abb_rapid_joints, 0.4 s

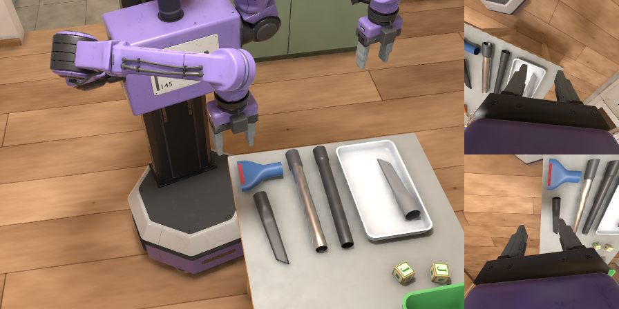R joints 137 10 65 74 101 112 -160, 487 -9 257, 0 0 -100, 4 100 0, 61. L joints 169 -18 -45 109 48 -92 -22, 368 422 251, 0 0 -100, 1 100 0, 56. Torso joints 577. Base. Camera 1190 -280 1111, -60 23 -76, 39 92 -3
T_ROB_R: MoveAbsJ [136.6,9.7,65.2,74.1,101.2,111.8,-159.8], vmax, fine, tool0;
T_ROB_R: g_MoveTo 61.4;
T_ROB_L: MoveAbsJ [169.3,-17.9,-45.2,108.7,48.1,-92.3,-22.1], vmax, fine, tool0;
T_ROB_L: g_MoveTo 55.6;
Set_torso [577.2];
Set_base [0.0,0.0,0.0];

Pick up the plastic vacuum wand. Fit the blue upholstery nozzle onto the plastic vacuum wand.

T_ROB_R: MoveAbsJ [133.9,7.4,66.5,75.2,103.8,108.1,-137.1], vmax, fine, tool0;
T_ROB_R: g_MoveTo 50.4;
T_ROB_L: MoveAbsJ [167.6,-19.4,-38.2,109.0,50.0,-87.3,-21.2], vmax, fine, tool0;
T_ROB_L: g_MoveTo 44.6;
